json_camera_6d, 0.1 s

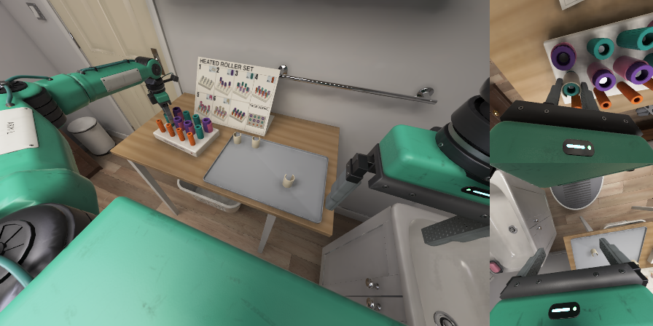R 179 71 216, -1 63 78, -92 -30 24, 110. L -368 -230 784, 1 64 77, 61 61 -51, 36. Camera 559, 0 -63 -77
{"right": {"position": [0.179, 0.071, 0.216], "rotation": [-0.381, 0.718, -0.582, -0.925, -0.300, 0.235], "gripper": 0.110}, "left": {"position": [-0.368, -0.230, 0.784], "rotation": [0.794, -0.473, 0.382, 0.608, 0.610, -0.509], "gripper": 0.036}}

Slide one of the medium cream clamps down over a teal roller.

{"right": {"position": [0.179, 0.071, 0.216], "rotation": [-0.381, 0.718, -0.582, -0.925, -0.300, 0.234], "gripper": 0.110}, "left": {"position": [-0.368, -0.220, 0.797], "rotation": [0.794, -0.474, 0.381, 0.608, 0.610, -0.508], "gripper": 0.031}}
